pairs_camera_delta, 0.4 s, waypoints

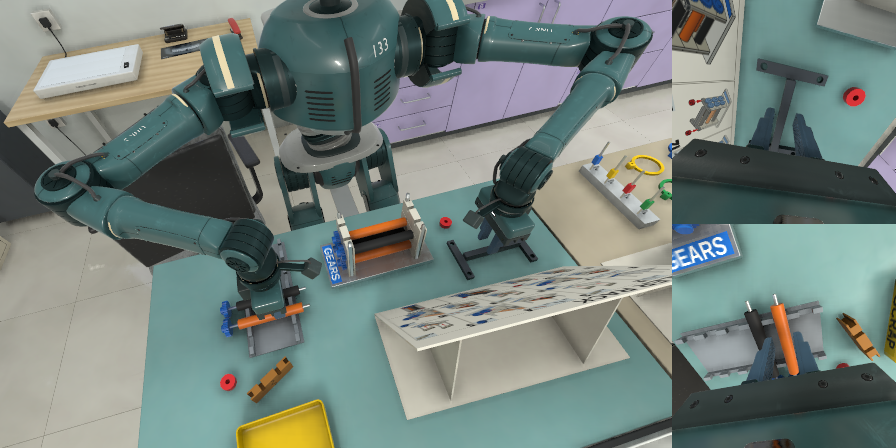R -113 155 641, 7 60 80, 25 76 -59, 27. L 325 37 707, 8 60 80, -25 -76 60, 27. Base. Camera 661, -7 -60 -80

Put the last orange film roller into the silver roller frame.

R: position x=+4 y=+18 z=+24 | L: rotation rx=-0.2 ry=+0.7 rz=+0.5 | base forward=+0 left=+0 turn_left=+0.0
